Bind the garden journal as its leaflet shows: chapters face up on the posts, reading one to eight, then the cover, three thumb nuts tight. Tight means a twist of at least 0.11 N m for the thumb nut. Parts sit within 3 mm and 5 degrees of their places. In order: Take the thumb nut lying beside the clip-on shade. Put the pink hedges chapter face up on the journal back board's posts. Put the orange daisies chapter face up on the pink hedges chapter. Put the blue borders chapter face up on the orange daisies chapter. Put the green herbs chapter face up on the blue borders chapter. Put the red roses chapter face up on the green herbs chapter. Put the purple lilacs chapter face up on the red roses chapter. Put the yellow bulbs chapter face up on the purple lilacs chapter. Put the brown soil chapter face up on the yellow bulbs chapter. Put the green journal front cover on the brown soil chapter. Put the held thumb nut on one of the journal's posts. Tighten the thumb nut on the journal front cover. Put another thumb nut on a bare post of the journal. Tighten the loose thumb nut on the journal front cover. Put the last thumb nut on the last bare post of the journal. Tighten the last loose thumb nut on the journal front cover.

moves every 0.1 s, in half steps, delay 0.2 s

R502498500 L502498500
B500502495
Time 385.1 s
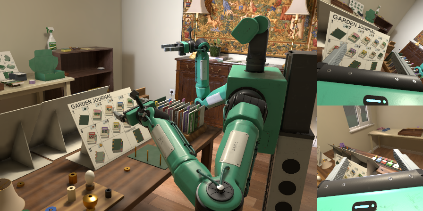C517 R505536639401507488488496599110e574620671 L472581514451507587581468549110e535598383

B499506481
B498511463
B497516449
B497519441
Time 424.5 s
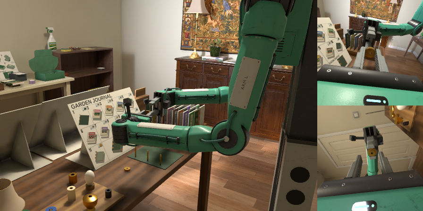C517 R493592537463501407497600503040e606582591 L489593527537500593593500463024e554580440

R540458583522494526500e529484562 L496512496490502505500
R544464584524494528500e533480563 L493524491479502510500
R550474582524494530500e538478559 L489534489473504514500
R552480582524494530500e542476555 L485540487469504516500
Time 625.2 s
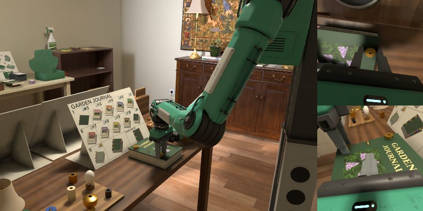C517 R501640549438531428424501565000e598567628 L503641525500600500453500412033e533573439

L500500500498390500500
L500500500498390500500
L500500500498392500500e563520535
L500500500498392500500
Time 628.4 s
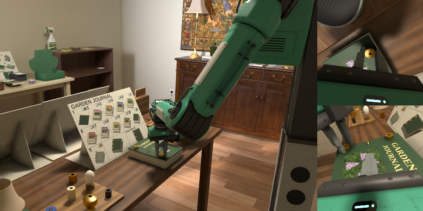C517 R501640549438531428424501565000e598567628 L504641525500600500402500480024e523567438

L500498502504614500500
L500498502502614500500
L500498502502612500500
L500500502502612500500
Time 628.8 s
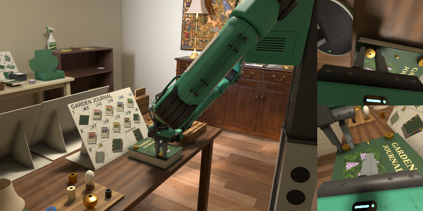C517 R501640549438531428424501565000e598567628 L504641525500600500419500559024e512559439

L498500502502612500500
L496498500502612500500
L496498502502614500500e456456521
L498498502502614500500
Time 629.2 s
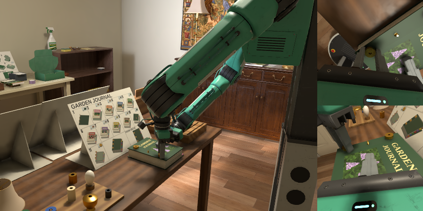C517 R501640549438531428424501565000e598567628 L504641526500600500478500598025e503552441

L500498502502614500500
L502498500500614500500
L502498500500612498500
L500498500500612498500
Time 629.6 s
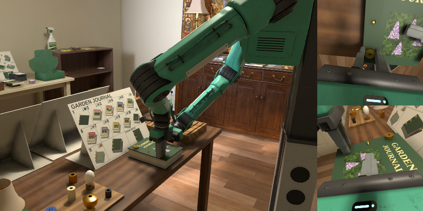C517 R501640549438531428424501565000e598567628 L504641526499600500566500575025e495543446

L498500500500604500500
L498500498500564500500
hold
hold
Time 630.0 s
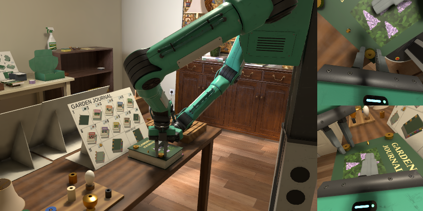C517 R501640549438531428424501565000e598567628 L504641527500600500600500508025e489535452

hold
L498500496500500500515
L498500498500500500509
L498500498
hold
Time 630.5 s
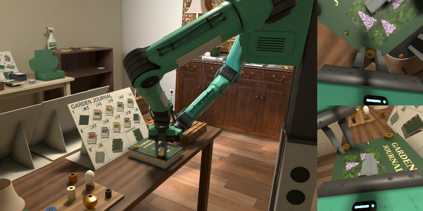C517 R501640549438531428424501565000e598567628 L504641526500600500600500503030e489534453

L500500498498476500500
L500500498498438500500
L500500500500410500500
L500500498500402500500
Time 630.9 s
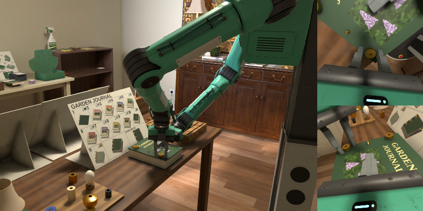C517 R501640549438531428424501565000e598567628 L504641526500600500600500505033e489535452

L500500498500402500500
L500500500500402502500
L500500500498402502500
L500500500498402500500
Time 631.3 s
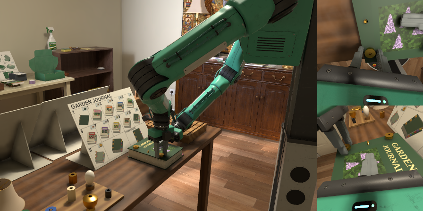C517 R501640549438531428424501565000e598567628 L504641526501600500575500566033e494542446

L500500500500424500484
L500500500500464500500
hold
hold
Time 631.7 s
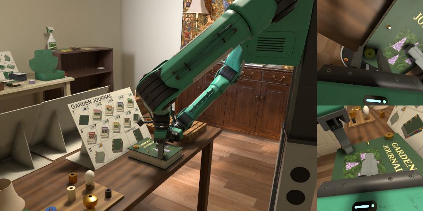C517 R501640549438531428424501565000e598567628 L504641526500600500513500599033e500549443

L500500502502522500500e487488507
L500500502502562500492
L500500502500590500500
L500500502500600500500
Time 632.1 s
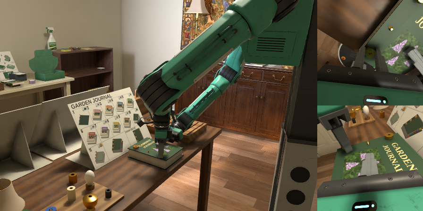C517 R501640549438531428424501565000e598567628 L504641526500600500510500600024e500548443

L500500502502600500500
L500500500502602498500
L500500500500600500500
L500500500500600500500
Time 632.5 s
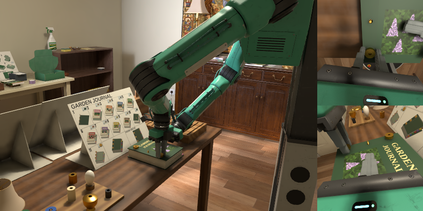C517 R501640549438531428424501565000e598567628 L504641526500600500565501576025e494541447

L498498498500578500500
L498498498500538500500
L498498498500510500500
hold
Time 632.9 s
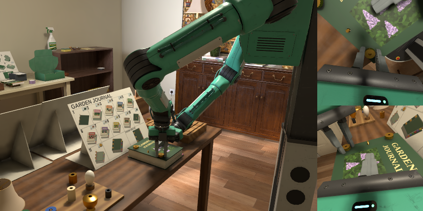C517 R501640549438531428424501565000e598567628 L504641526500600500600500507025e489534452

hold
L498498498500504500500
L498498498500510500500
L498498500500514500500
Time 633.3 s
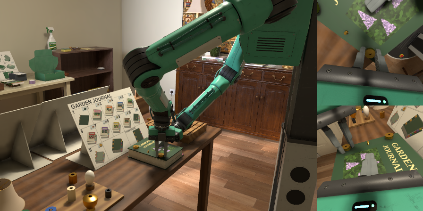C517 R501640549438531428424501565000e598567628 L504641526500600500600500503024e489534453

L498498500500514500500
hold
L498500500500504500500
hold
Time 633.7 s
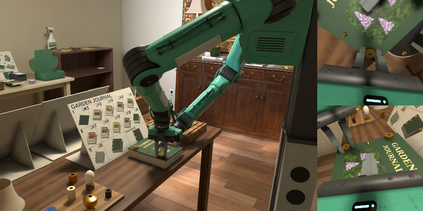C517 R501640549438531428424501565000e598567628 L504641526500600500600500494024e488533453

hold
L498500500500500502515
L498500500500500502510
hold
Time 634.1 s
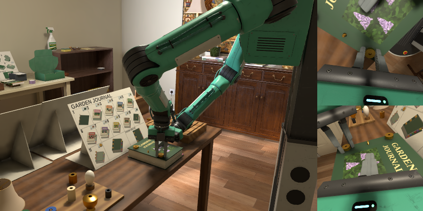C517 R501640549438531428424501565000e598567628 L504641526500600500600500492024e488533453

L500500498
R508532507 L500498498
R509524509 L500490498
R511514511 L500478500
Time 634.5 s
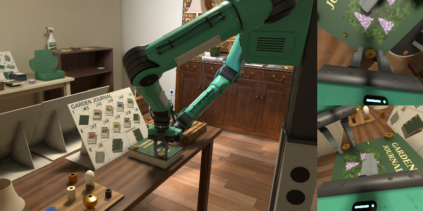C517 R501640549438531428424501565000e598567628 L504641526499600500600501492034e488533454

R513492513 L500464500
R513468519508498495540 L504454502504498500500
R510448531510494499540 L507458509512492503500
R514446547514488501538 L509470513517486507500
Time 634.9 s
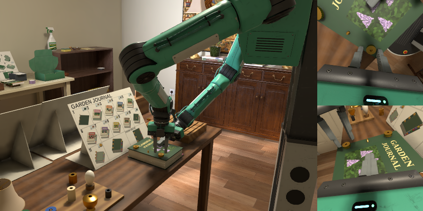C517 R502638551439535429424501565000e599566631 L504635526500600500600500493034e487530452

R515448567518482501500 L513482515521482510500
R514452583522478502500 L513486519525480510500
R515454591526476502500 L512486521529480510500
R515456591526474500500 L513488519529478512466
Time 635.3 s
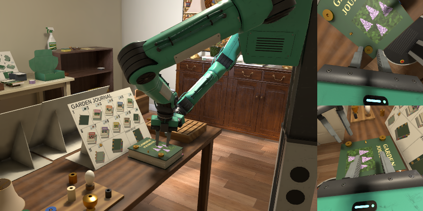C517 R505627564446543428418493557046e596552647 L505629530493599514600506504034e487530446

R513460593526474500500e460388555 L513488519529478512500
R509466595526474502500e465400541 L513486519529478512500
R502478598526472502500 L513484519529478512500
R496490600526472500500 L513486519529478512500
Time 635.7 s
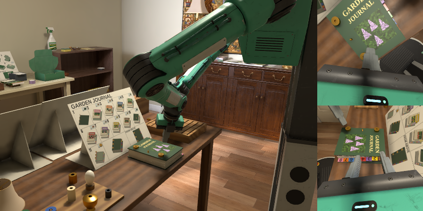C517 R508618584459557429410483539046e589528662 L507626535481593533597512522000e492536438

R490494604526474500500 L513486519529480512500
R490496604526474502500 L511484519529480512500
R490498606528474502500 L511482519531478512500
R490498602528474502500e474470500 L511482517529478512500
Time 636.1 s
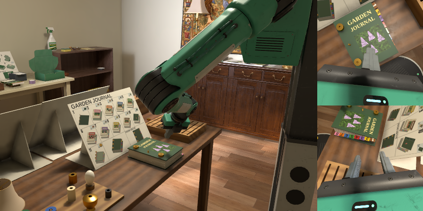C517 R506616607471569434404476517046e584513667 L510623539467582547591514540000e501546431

R490496602528474502500e474470500 L513484515529478512500
R488496601526474500500 L511484515529478512500
R488500599528474500500 L511482515529478512500
R487502591528474502500 L509480517527478512500
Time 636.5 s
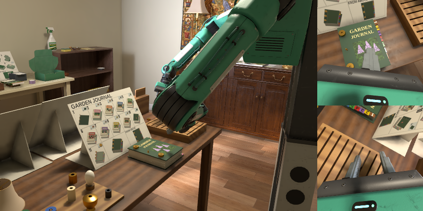C517 R505615627480580443404474496046e581506668 L512620542454569556583511555000e512556428

R482508577528474502500 L511482515527480512500
R479512563528474502500 L511484511527482512500
R476514554528474502500 L510488507521486508500
R476516548528476502500e452500478 L506490504514490505500
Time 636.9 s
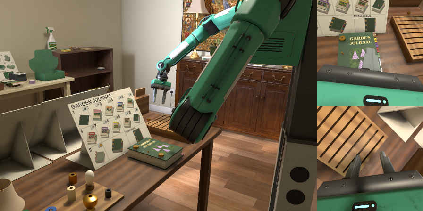C517 R501617649490591460408477469046e576504667 L514615547438550560571504570000e523565428

R476518546526476502500
R476518550528474502500
R476516550528474502500
R474514548528476502500
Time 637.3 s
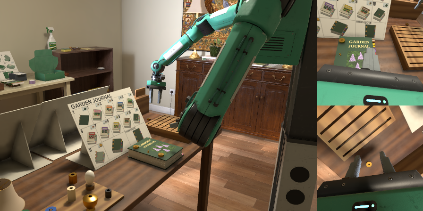C517 R496621661495597477416483448046e568504663 L514614548432543560566500575000e529568429

R476514546526476502500e474524478
R479512542524478502500e477526480
R485510533520484502500
R488504519514488501500
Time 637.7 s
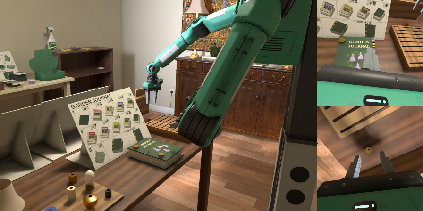C517 R490624672497600495428494431046e561507659 L515614548433543560567500575000e529568429

R495500508
hold
R502496498
hold
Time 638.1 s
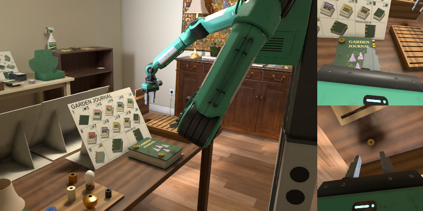C517 R488626676496600503433500426046e558509656 L515614548432543560567500575000e529568429

hold
hold
hold
L502498496
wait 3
R502502498 L500502498
R502514498e498520496 L500514498e498514502
R502528496e498536498 L502530498e498532502
